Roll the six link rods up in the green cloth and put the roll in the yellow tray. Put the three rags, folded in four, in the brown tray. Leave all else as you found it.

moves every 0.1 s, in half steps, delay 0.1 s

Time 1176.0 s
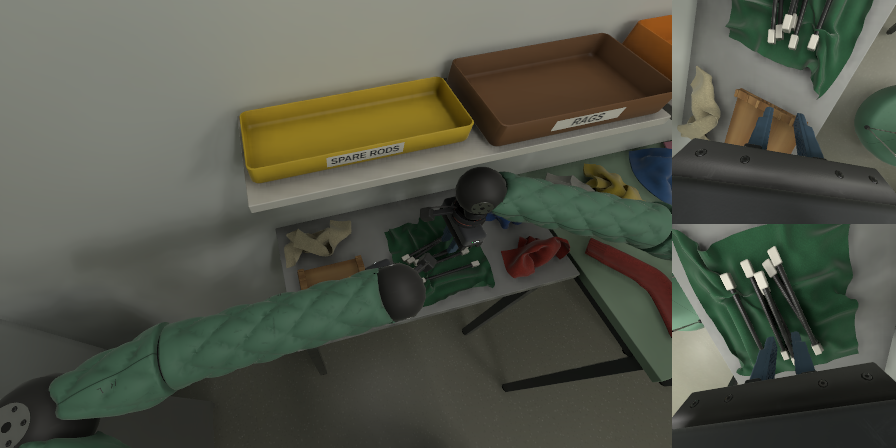C558 R567674341500600500475500597022e688638311 L524670310500591541539538416030e405616245

L493500481531496511500
L493500483529498509504
L493500486523498507500
L496500489516498506500
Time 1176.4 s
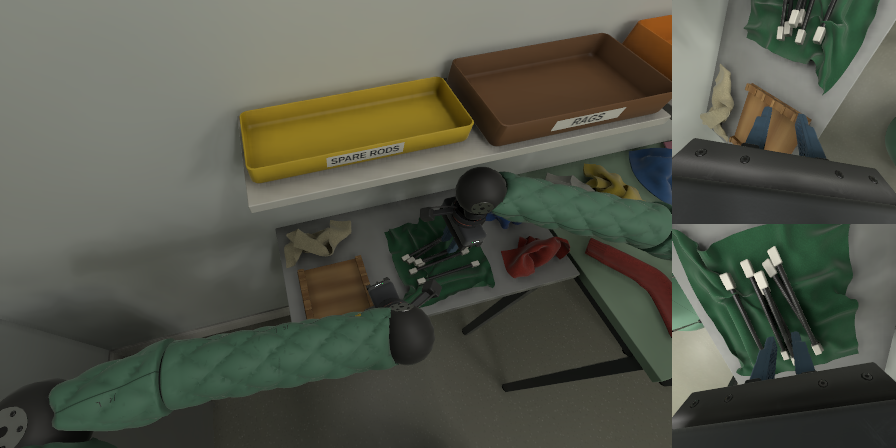C558 R567674341500600500475500597022e688638311 L522671307494582557538554425034e405617244

L498498493509498505500
hold
L501498498
hold
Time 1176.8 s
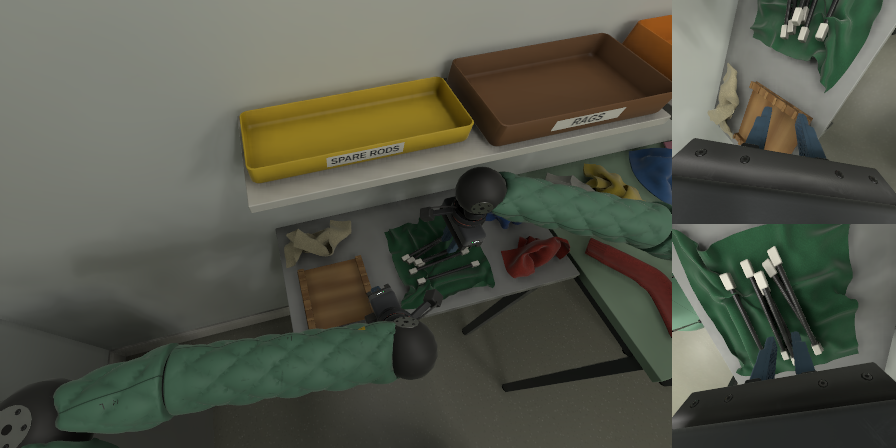C558 R567674341500600500475500597022e688638311 L522671306492579561537559429034e405617245

hold
R494502495499496504500
R488508492499492507497
R484514488498490509500
R482514487498488509500
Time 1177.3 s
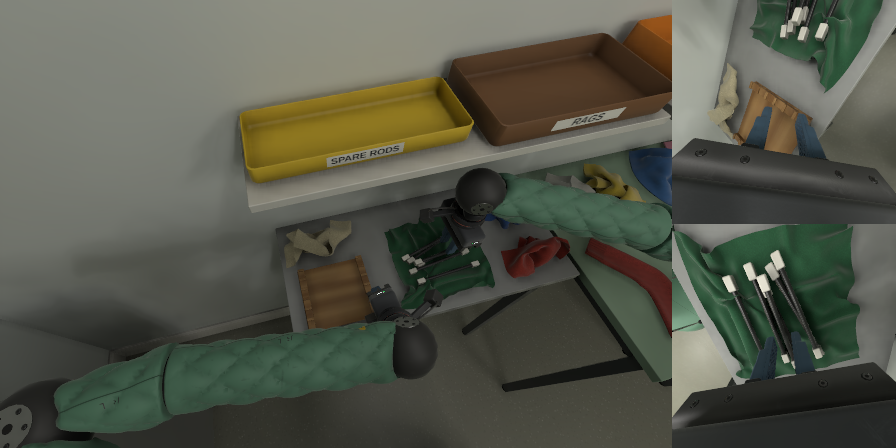C558 R566675340498600500473500596022e688640311 L522671306492579561537559429034e405617245

R485516490496490507500
R488516492498492506500
R494516495
R498514496
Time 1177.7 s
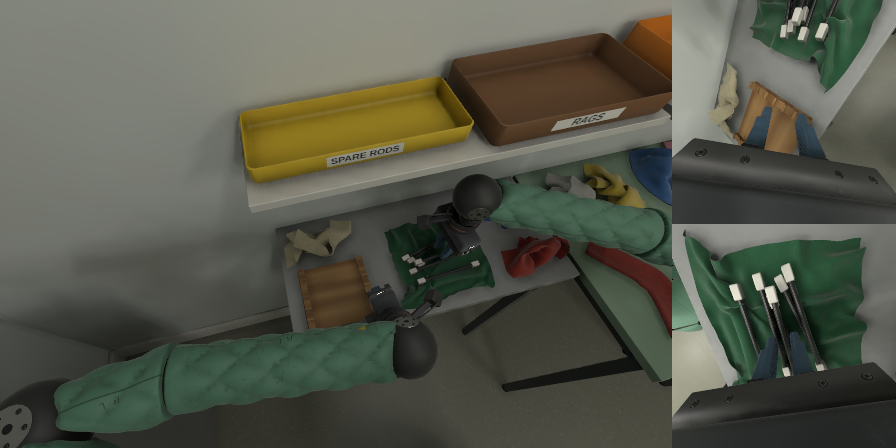C558 R563680338493600497466500594019e688644311 L522671306492579561537559429034e405617245

R501512498
R501512498
R501510498
R500506497
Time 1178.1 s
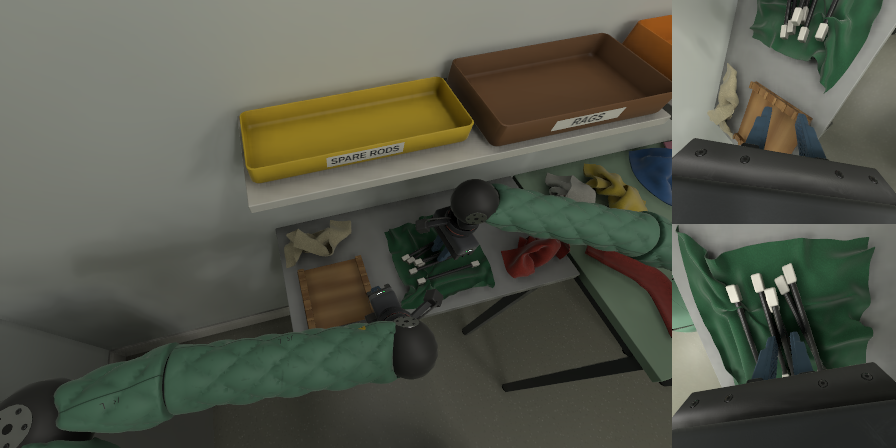C558 R563683338492600497465500594019e688645310 L522671306492579561537559429034e405617245

hold
hold
R501496498500500500492
hold
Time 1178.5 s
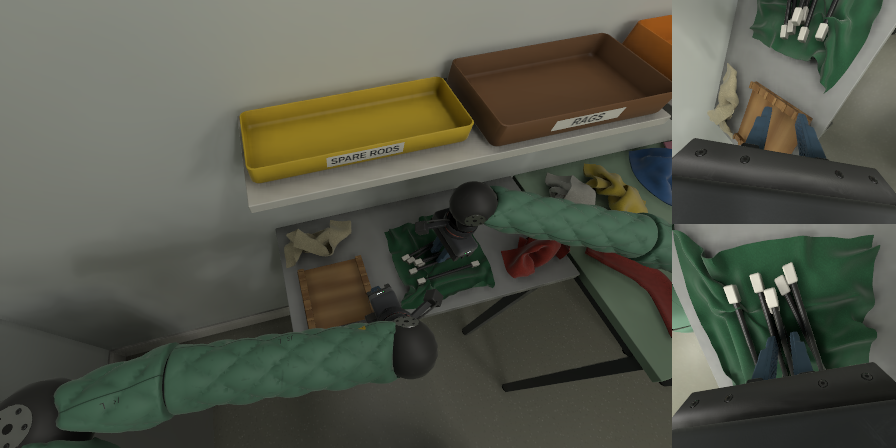C558 R562684338492600497465500594019e688645310 L522671306492579561537559429034e405617245

hold
hold
R501498498500500500496
hold
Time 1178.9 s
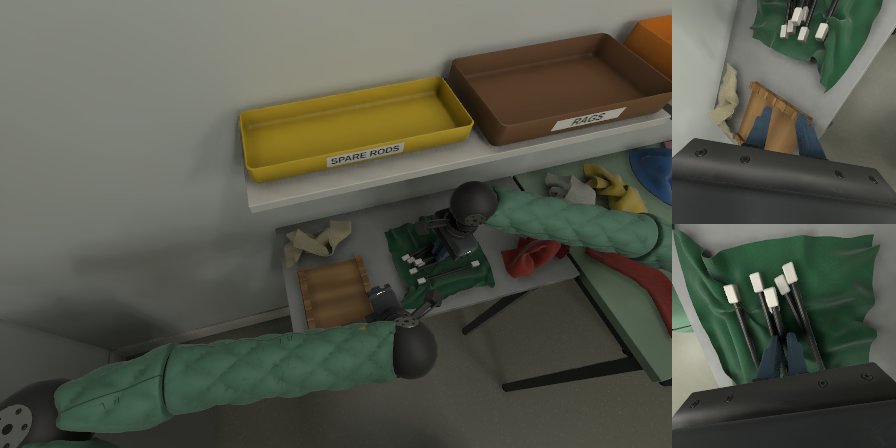C558 R563684338492600497465500594007e688645310 L522671306492579561537559429034e405617245

R500498497500500500497
hold
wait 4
R500492500501500498500
R500486500e493492505
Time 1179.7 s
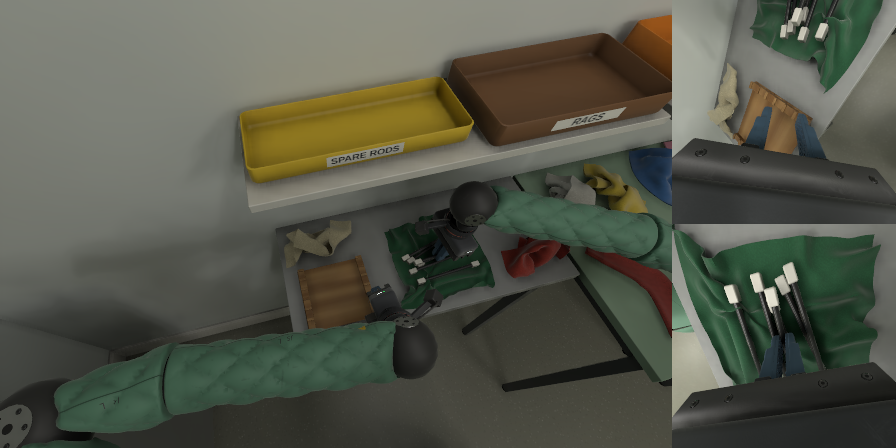C558 R563684338493600497465500594007e688645311 L522671306492579561537559429034e405617245

R501482498503500497500
R501480498501500496500
R500482497501500496500
R500486497501500496500
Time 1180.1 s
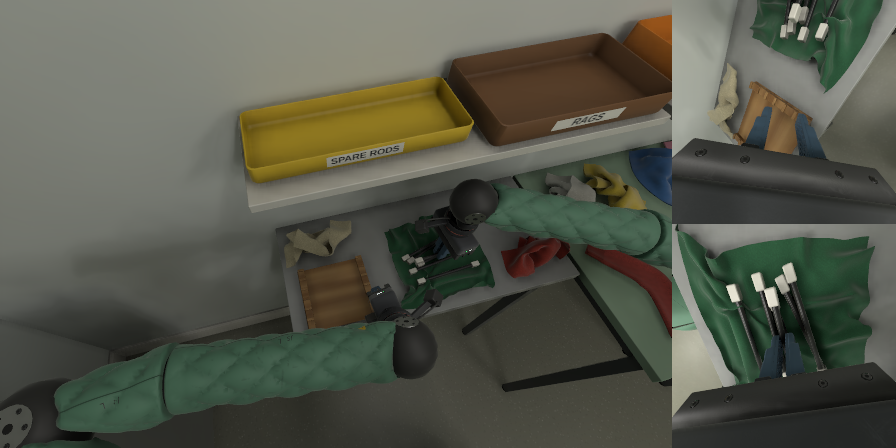C558 R563680338495600498465500594007e687642311 L522671306492579561537559429034e405617245

R499492489504500495500
R497496479
R493498468501500496500
R493498462
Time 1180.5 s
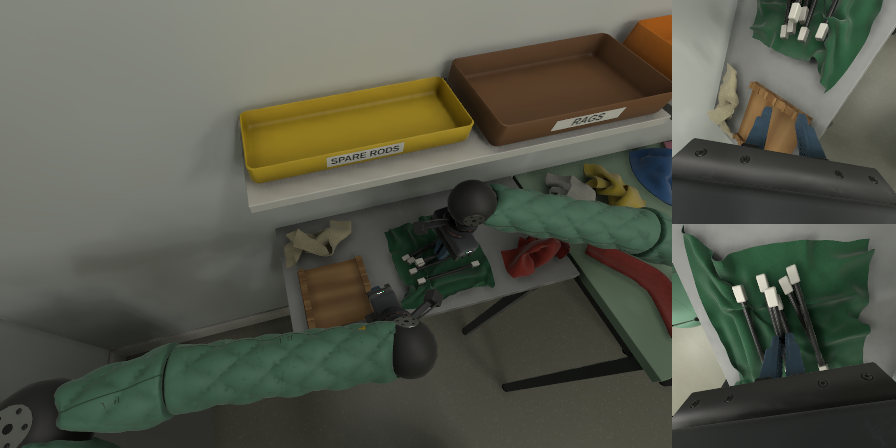C558 R562679336497600500466499594007e686641312 L522671306492579561537559429034e405617245

R493498465500500497500
R496500470501500498500
R499506483
R500510494
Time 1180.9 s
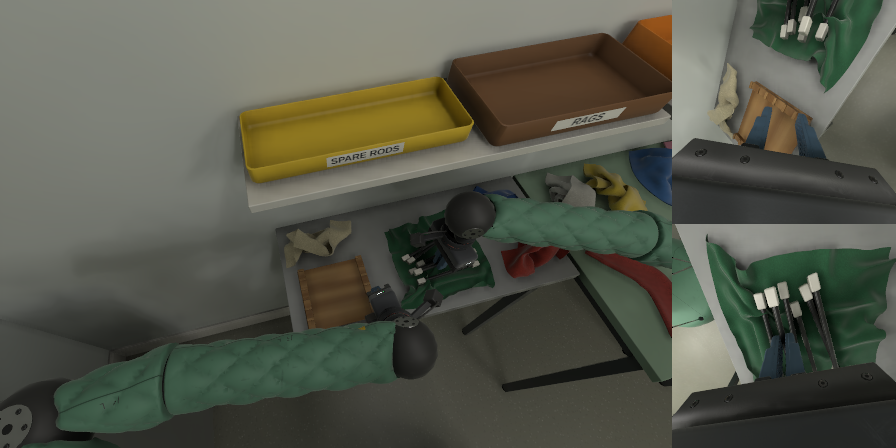C558 R561680330499600500466500594007e685642312 L522671306492579561537559429034e405617245

R501516498
R501520498
R501518498
R500512500500500500506
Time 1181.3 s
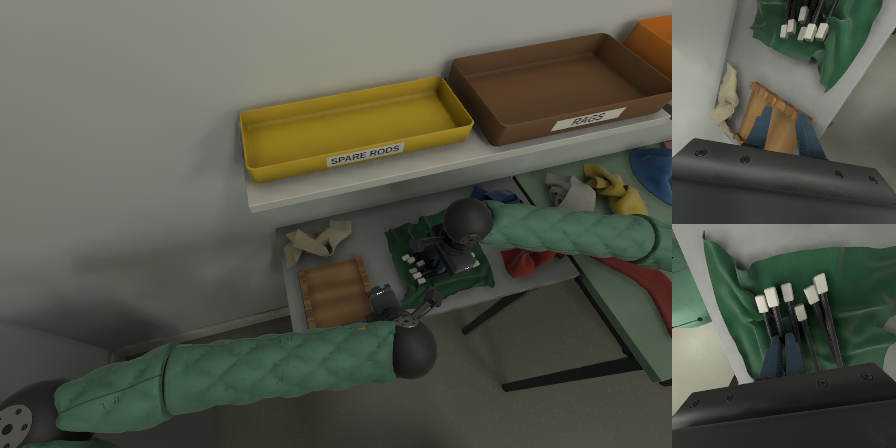C558 R561683329500600500466500594007e685644312 L522671306492579561537559429034e405618245

hold
R500500497
hold
hold
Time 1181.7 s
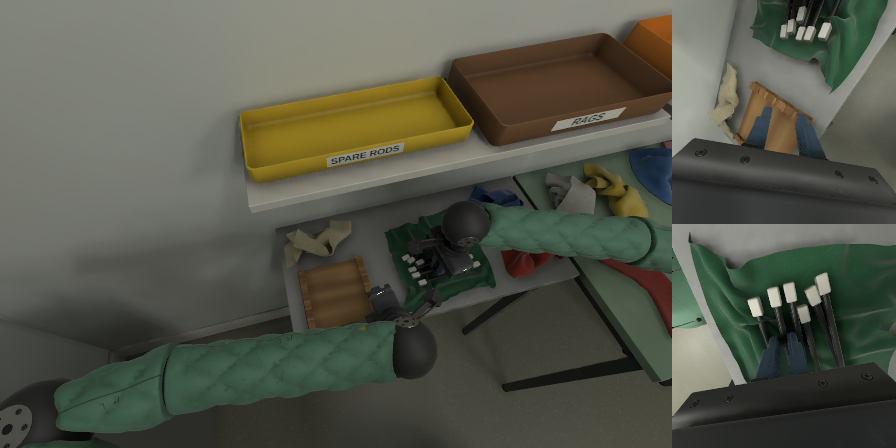C558 R561685329500600500466500594013e685645312 L522671306492579561537559429034e405617245

R501498498
hold
hold
hold
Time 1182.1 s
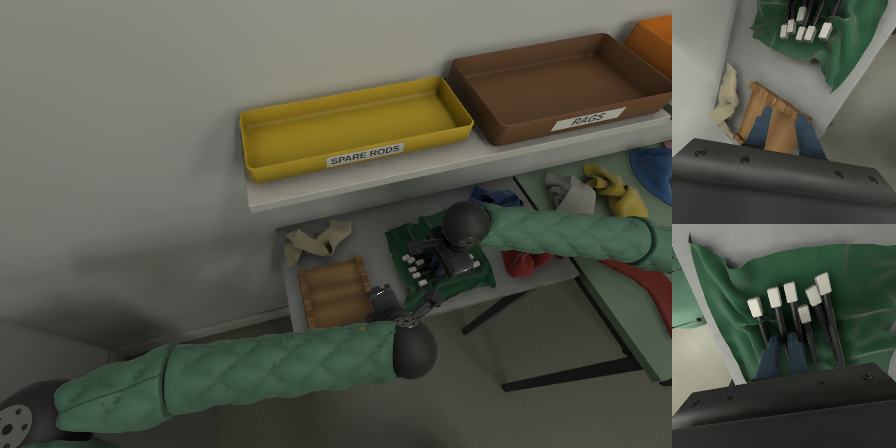C558 R561685329500600500466500594013e685645312 L522671306492579561537559429034e405617245

R500492497
R500484497
R501478498
R501474498e493484505
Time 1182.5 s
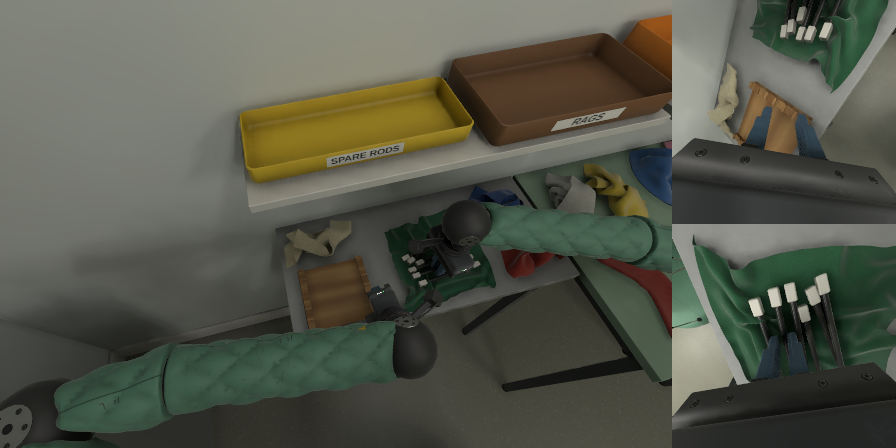C558 R561683329500600500466500594013e685644312 L522671306492579561537559429034e405617245

R501474498e490486505
R502476501
R508484509500496500500
R514490520500492500503
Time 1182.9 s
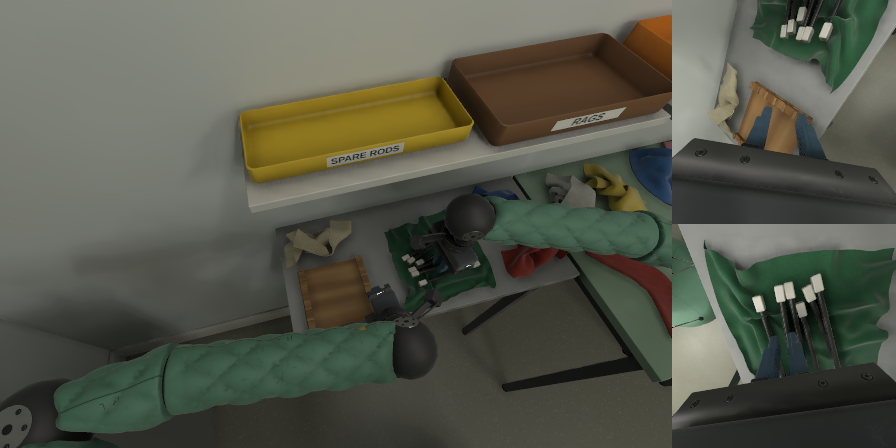C558 R561679329500600500465500594013e685641312 L522671306492579561537559429034e405618245

R522492535500488500500
R527494545500488500500
R527494545500488500500
R522494535500488500500
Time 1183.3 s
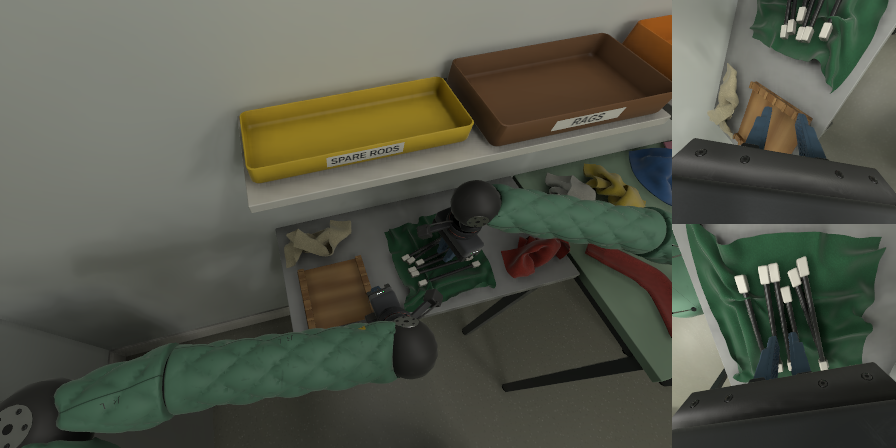C558 R566678337500600500458500591016e687640311 L522671306492579561537559429034e405618245

R513496519
hold
hold
hold
R501496498
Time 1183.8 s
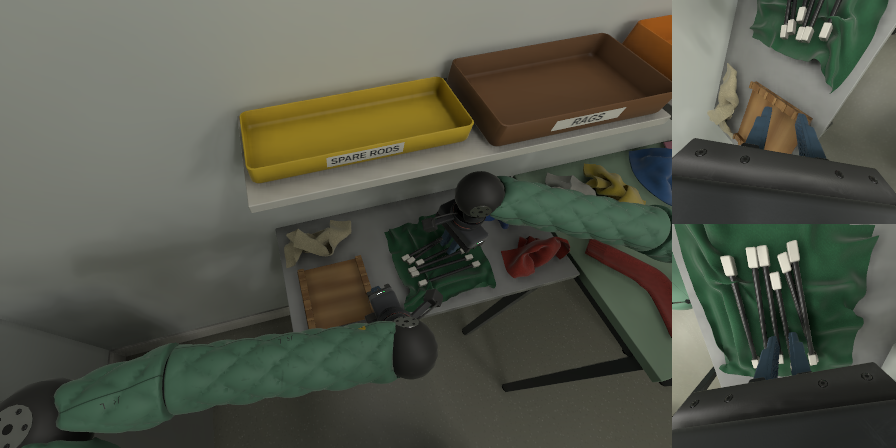C558 R568678341500600500454500589016e689640311 L522671306492579561537559429034e405618245

R500496500
R493498508503498497500
R486500517504498495500
R479502524504496493500
R479502527505496491503
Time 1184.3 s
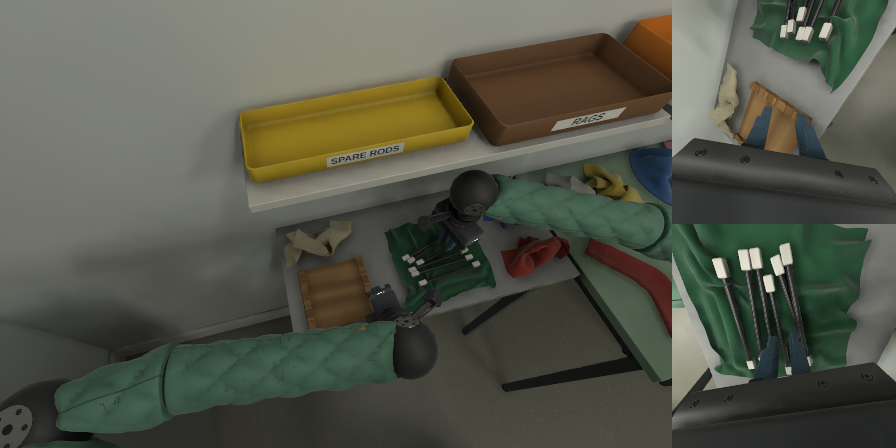C558 R565679344503600501453500588016e685639313 L522671306492579561537559429034e405618245

R482502521504496493500
R487502515504498495500
R493506508
R499510502
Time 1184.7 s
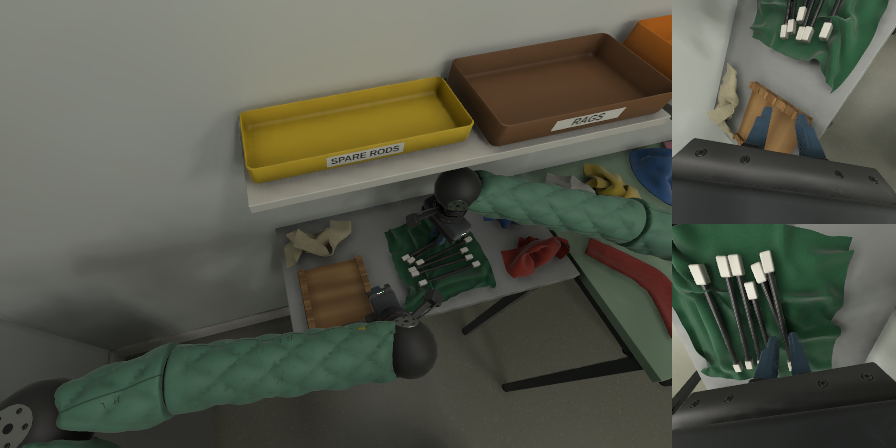C558 R562680348507600504451500587016e680639315 L522671306492579561537559429034e405618245

R501512498
R501514498
R501510498e493504502
R501508498
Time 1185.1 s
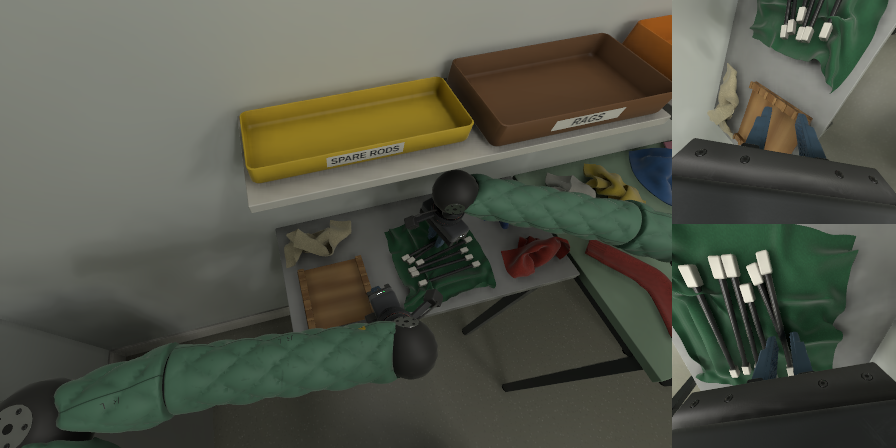C558 R562683348507600504451500587019e680640315 L522671306492579561537559429034e405618245

hold
hold
R501496498500500500492
hold
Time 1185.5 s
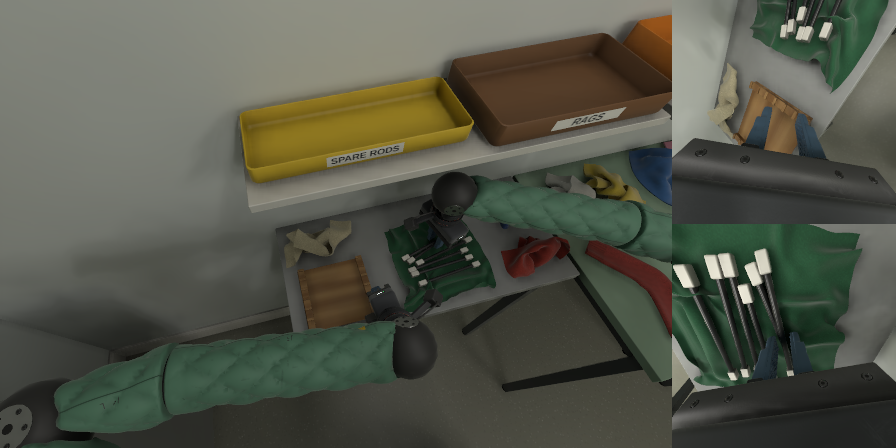C558 R562684348507600504451500587019e680640314 L522671306492579561537559429034e405618245

hold
hold
R501498498500500500496
hold
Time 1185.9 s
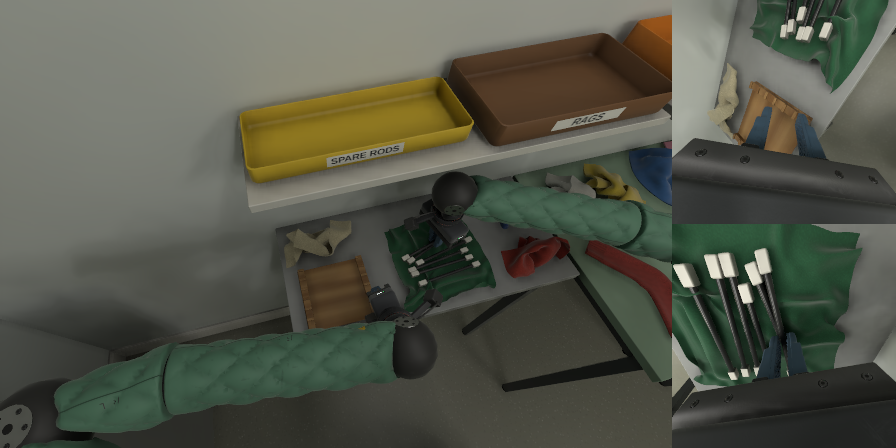C558 R562684348507600504451500587007e680640314 L522671306492579561537559429034e405618245

hold
hold
R498496499500500500497
hold
R501498498
